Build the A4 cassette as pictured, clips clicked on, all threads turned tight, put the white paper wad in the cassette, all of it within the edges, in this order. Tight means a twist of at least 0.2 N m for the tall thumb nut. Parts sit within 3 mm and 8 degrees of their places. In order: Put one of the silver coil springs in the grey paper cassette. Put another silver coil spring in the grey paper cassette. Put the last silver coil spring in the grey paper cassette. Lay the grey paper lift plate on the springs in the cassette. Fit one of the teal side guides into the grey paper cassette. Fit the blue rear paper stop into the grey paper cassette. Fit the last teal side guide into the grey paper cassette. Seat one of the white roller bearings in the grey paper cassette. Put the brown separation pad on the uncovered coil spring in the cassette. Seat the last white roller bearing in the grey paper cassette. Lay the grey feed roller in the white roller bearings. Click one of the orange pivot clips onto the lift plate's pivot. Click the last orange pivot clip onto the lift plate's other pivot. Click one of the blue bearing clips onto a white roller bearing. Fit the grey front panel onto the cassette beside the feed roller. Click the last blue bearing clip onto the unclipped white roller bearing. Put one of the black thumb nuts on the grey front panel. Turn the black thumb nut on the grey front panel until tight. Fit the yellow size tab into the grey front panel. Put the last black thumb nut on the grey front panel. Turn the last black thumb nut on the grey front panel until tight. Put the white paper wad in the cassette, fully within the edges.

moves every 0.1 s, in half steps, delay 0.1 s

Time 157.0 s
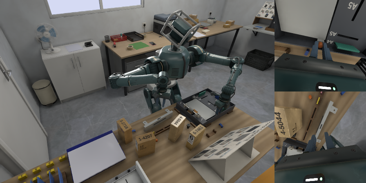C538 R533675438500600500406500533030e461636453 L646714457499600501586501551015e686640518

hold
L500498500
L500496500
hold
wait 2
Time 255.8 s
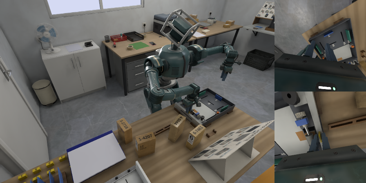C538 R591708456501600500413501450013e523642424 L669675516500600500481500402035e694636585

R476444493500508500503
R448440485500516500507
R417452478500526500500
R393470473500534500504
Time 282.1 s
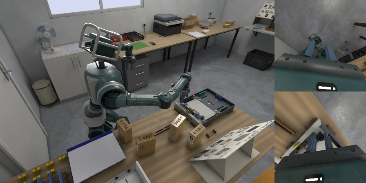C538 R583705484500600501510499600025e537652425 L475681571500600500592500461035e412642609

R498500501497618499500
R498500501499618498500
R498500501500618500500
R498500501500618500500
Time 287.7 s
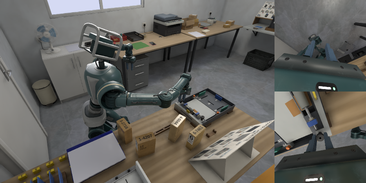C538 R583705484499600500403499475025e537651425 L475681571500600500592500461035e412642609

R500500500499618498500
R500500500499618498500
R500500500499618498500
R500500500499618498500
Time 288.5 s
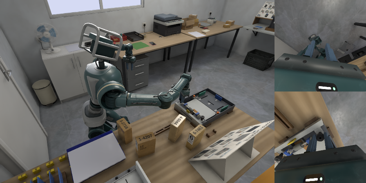C538 R583705484500600501488499599025e537652425 L475681571500600500592500461035e412642609

R500500500497618499500
R500500500497618499500
R500500500497618499500
R500500500497618499500
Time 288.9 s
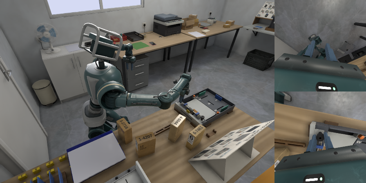C538 R583705484500600501567500574025e536653425 L475681571500600500592500461035e412642609

R500500500500618500500
R500500500500620500500
R500500500500610500500
R500500500500570500500
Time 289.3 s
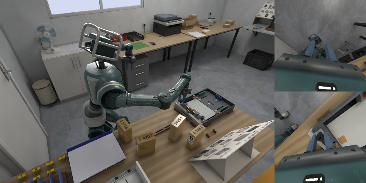C538 R583705484500600500600500499025e536654425 L475681571500600500592500461035e412642609

R500500500500528500500
hold
hold
R500500500500500500510
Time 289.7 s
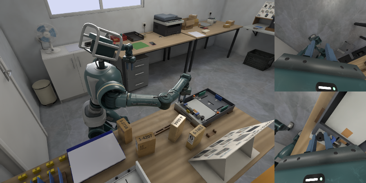C538 R583705484500600500598500478025e536654425 L475681571500600500592500461035e412642609

R500500500500500500508
hold
hold
R500500500500492500500
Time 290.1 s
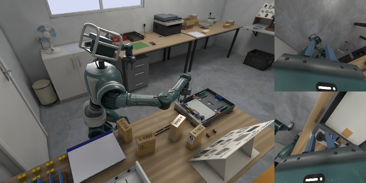C538 R583705484500600500598500478033e536654425 L475681571500600500592500461035e412642609

R500500500500452500500
R500500500500410500500
R500500500500388500500
R500500500500382500500
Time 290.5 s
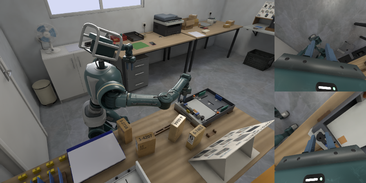C538 R583705484500600500598500520033e536654425 L475681571500600500592500461035e412642609

R500500500500382500500
R500500500500382500500
R500500500500382500500
R500500500500382500500
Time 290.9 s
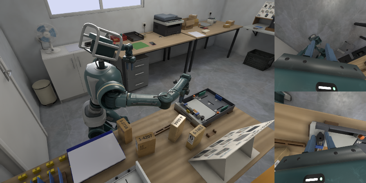C538 R583705484500600500549500587033e536653425 L475681571500600500592500461035e412642609

R501500502500382500500
R501500502500382500500
R498500501498382501500
R499500498498382501500
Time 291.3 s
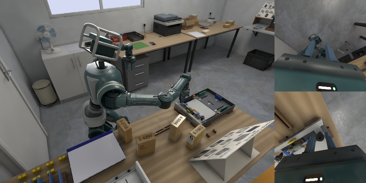C538 R583705484500600500468500595033e537652425 L475681571500600500592500461035e412642609

R500500500501380502500
R500500500501382502500
R500500500500384500500
R500498500500382500500
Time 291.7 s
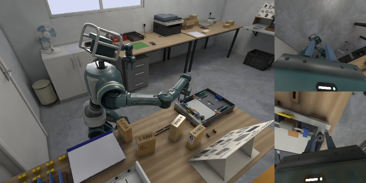C538 R583705484500600500407500538033e537652425 L475681571500600500592500461035e412642609

R500498500500382500500
R500500500500382500500
R500502500500382500500
R500500500499382503500
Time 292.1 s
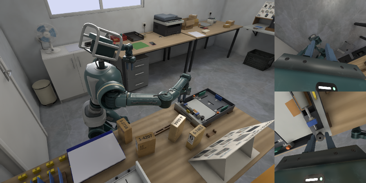C538 R583705484500600500416500446033e537651424 L475681571500600500592500461035e412642609

R500500500499382503500
R500500500500380500500
R502500499500382500500
R502500499500382500500
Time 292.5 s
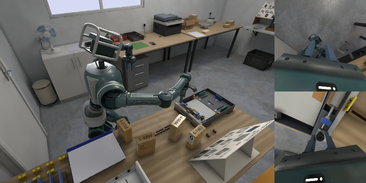C538 R583705484500600500475500403033e537651425 L475681571500600500592500461035e412642609

R500500500501382502500
R500500500500390500467
R500500500500428500500
hold
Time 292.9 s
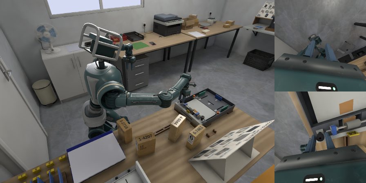C538 R583705484500600500551500414026e537650425 L475681571500600500592500461035e412642609

hold
R500500500500508500500
R500500500500548500500
R500500500500590500500
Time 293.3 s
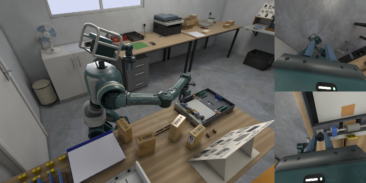C538 R583705484500600500551500414025e537650425 L475681571500600500592500461035e412642609

R500500500500612500500
R498500501500618500500
R498500501500618500500
R498500501500618500500
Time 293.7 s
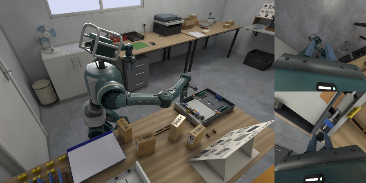C538 R583705484500600500474500403025e537650425 L475681571500600500592500461035e412642609

R498500501500618500500
R498500501500620500500
R498500501500618500500
R500500500499618498500
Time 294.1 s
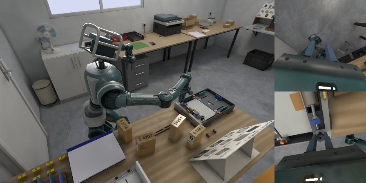C538 R583705484500600500410500456025e537651425 L475681571500600500592500461035e412642609

R500500500499618498500
R500500500499618498500
R500500500499618498500
R501500502499618498500
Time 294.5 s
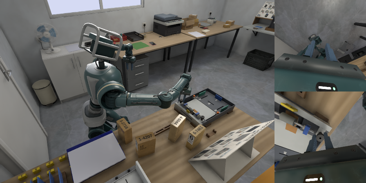C538 R583705484500600500412499548025e537652425 L475681571500600500592500461035e412642609

R501500502499618498500
R500500500499618498500
R500500500499618498500
R500500500499618498500
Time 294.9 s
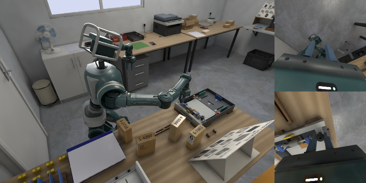C538 R583705484500600501467499594025e537652425 L475681571500600500592500461035e412642609

R500500500499618498500
R500500500499618498500
R500500500497618499500
R500500500498618501500
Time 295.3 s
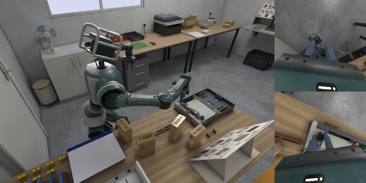C538 R583705484500600501550499587025e537653424 L475681571500600500592500461035e412642609

R500500500500618500500
R500500500500618500500
R500500500500618500500
R500500500500610500500
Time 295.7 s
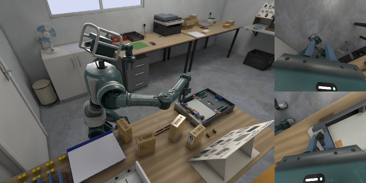C538 R583705484500600500600500510025e536654425 L475681571500600500592500461035e412642609

R500500500500570500500
R500500500500528500500
hold
hold
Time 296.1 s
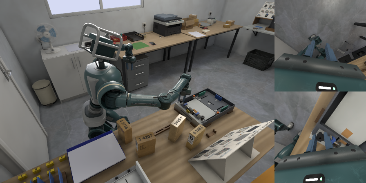C538 R583705484500600500598500478025e536654425 L475681571500600500592500461035e412642609

R500500500500500500510
R500500500500500500508
hold
hold
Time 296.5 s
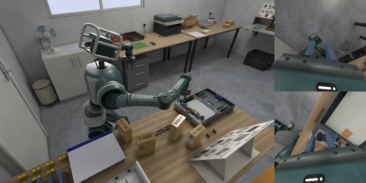C538 R583705484500600500598500478033e536654425 L475681571500600500592500461035e412642609

R500500500500492500500
R500500500500452500500
R500500500500410500500
R500500500500388500500
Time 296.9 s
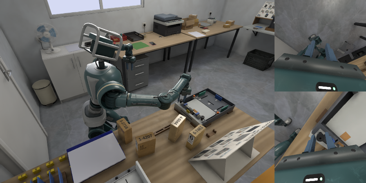C538 R583705484500600500600500501033e536654425 L475681571500600500592500461035e412642609

R500500500500382500500
R500500500500382500500
R500500500500382500500
R500500500500382500500
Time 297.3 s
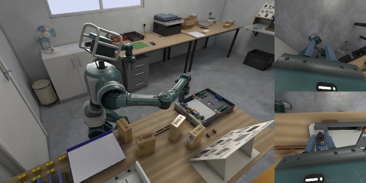C538 R583705484500600500567500575033e536653425 L475681571500600500592500461035e412642609

R500500500500382500500
R500500500500382500500
R500500500500382500500
R500500500500382500500
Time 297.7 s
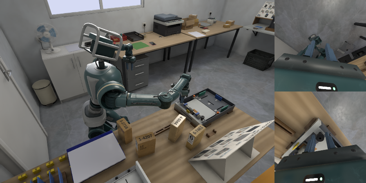C538 R583705484500600500488500599033e537653425 L475681571500600500592500461035e412642609

R500500500500382500500
R500500500500382500500
R500500500500382500500
R500500500500382500500
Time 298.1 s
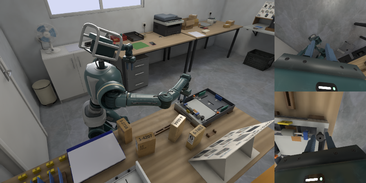C538 R583705484500600500417500556033e537652424 L475681571500600500592500461035e412642609

R500500500498382501500
R500500500498382501500
R500500500501382502500
R500498500501382502500
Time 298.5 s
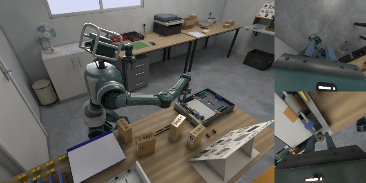C538 R583705484500600500403500476033e537651425 L475681571500600500592500461035e412642609

R502498499500382500500
R500500500500382500500
R500502500500382500500
R500500500500382500500
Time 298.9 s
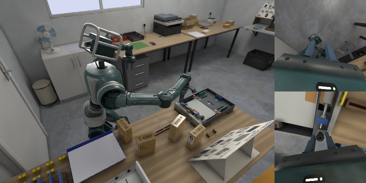C538 R583705484500600500454500411033e537651425 L475681571500600500592500461035e412642609

R500500500500382500500
R500500500498382501500
R500500500498390501467
R500500500501428502500
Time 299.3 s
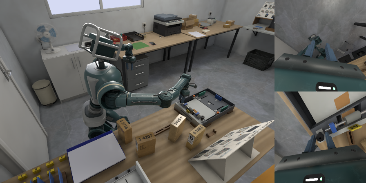C538 R583705484500600500536500407033e537650425 L475681571500600500592500461035e412642609

R500500500501472502500
R500500500500496500500
R500500500500508500500
R500500500500550500500
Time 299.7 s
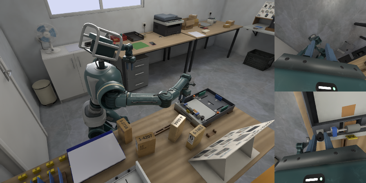C538 R583705484500600500555500417025e537650425 L475681571500600500592500461035e412642609

R500500500500594500500
R500500500500618500500
R500500500499624498500
R500500500499624498500
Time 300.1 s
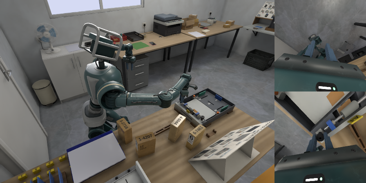C538 R583705484500600500492500400025e537651425 L475681571500600500592500461035e412642609

R500500500500624500500
R500500500500624500500
R500500500500624500500
R500500500500624500500
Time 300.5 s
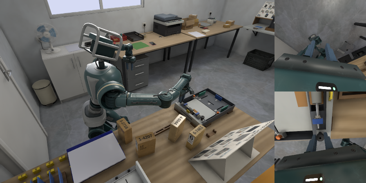C538 R583705484500600500418500443025e537651425 L475681571500600500592500461035e412642609

R500500500499624498500
R500500500499624498500
R500500500500624500500
R500500500500624500500
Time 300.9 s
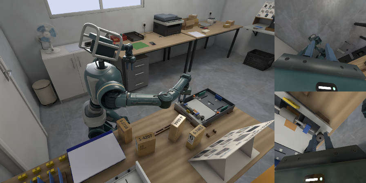C538 R583705484500600500404500528025e537652425 L475681571500600500592500461035e412642609

R500500500499624498500
R500500500499624498500
R500500500499624498500
R500500500499624498500
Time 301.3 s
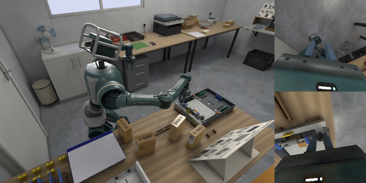C538 R583705484500600501462499592025e537652425 L475681571500600500592500461035e412642609

R500500500499624498500
R500500500499624498500
R500500500500620500500
R500500500500602500500
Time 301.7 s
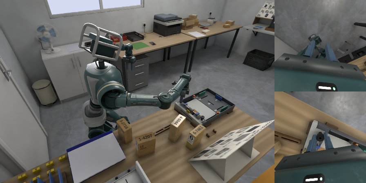C538 R583705484500600500547499588025e536653424 L475681571500600500592500461035e412642609

R500500500500584500500
R500500500500572500500
R500500500500570500500
R500500500500570500500
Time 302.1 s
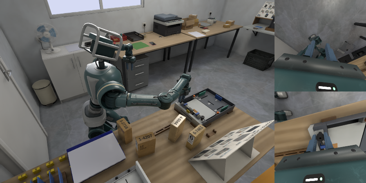C538 R583705484500600500589500546025e536654425 L475681571500600500592500461035e412642609

R500500500500566500500
R500500500500542500500
R500500500500516500500
hold
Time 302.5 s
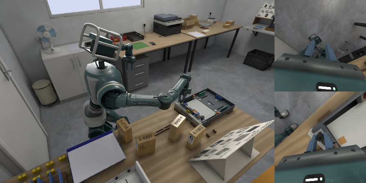C538 R583705484500600500599500511024e536654425 L475681571500600500592500461035e412642609

hold
R500500500500500500510
hold
hold
hold
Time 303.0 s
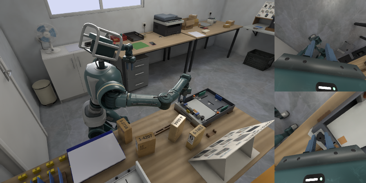C538 R583705484500600500599500510033e536654425 L475681571500600500592500461035e412642609

R500500500500476500500
R500500500500434500500
R500500500500404500500
R500500500500392500500
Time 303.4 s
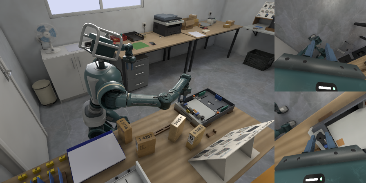C538 R583705484500600500595500531034e536654425 L475681571500600500592500461035e412642609

R500500500500390500500
R500500500500388500500
R500500500500390500500
R500498500500390500500
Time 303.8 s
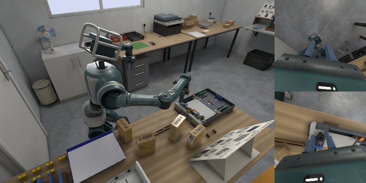C538 R583706484500600500546500589034e536653425 L475681571500600500592500461035e412642609

R500498500500390500500
R500500500500390500500
R500502500500390500500
R500500500500390500500
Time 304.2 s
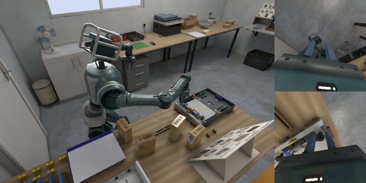C538 R583705484500600500469500595034e537652424 L475681571500600500592500461035e412642609

R500500500498414501466
R500500500500456500500
R500500500500488500500
R500500500500498500500
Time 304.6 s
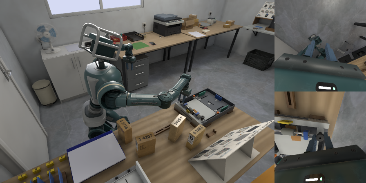C538 R583705484500600500422500562025e537652425 L475681571500600500592500461035e412642609

R500500500500524500500
R500500500500568500500
R500500500500602500500
R500500500500616500500
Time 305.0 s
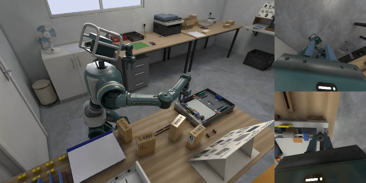C538 R583705484500600500435500576023e537652425 L475681571500600500592500461035e412642609

R500500500500496500500
hold
hold
hold
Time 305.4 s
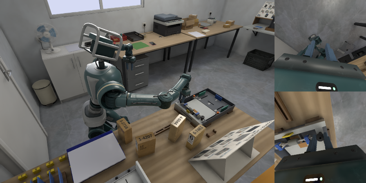C538 R583705484500600500451500587023e537652425 L475681571500600500592500461035e412642609

hold
R500500500500508500500
R500500500500518500500
R500500500500518500500
